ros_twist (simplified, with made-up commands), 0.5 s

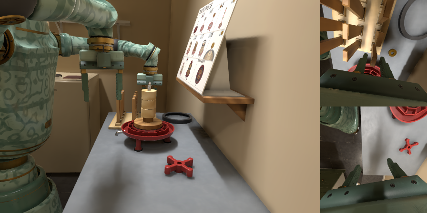R 394 -227 230, 4 -12 -99, 95 30 0, 76. L 543 164 133, 0 -1 -100, 100 -6 0, 35. Base. Camera 485 -851 362, 10 96 -24, 99 -10 4

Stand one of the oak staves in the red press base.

right_twist: {linear: {x: 0.000, y: 0.000, z: 0.000}, angular: {x: 0.00, y: 0.00, z: 0.00}}
right_gripper: {position: 0.076}
left_twist: {linear: {x: 0.001, y: 0.000, z: 0.013}, angular: {x: 0.00, y: 0.00, z: 0.00}}
left_gripper: {position: 0.000}
cmd_vel: {linear: {x: 0.000, y: 0.000}, angular: {z: 0.000}}
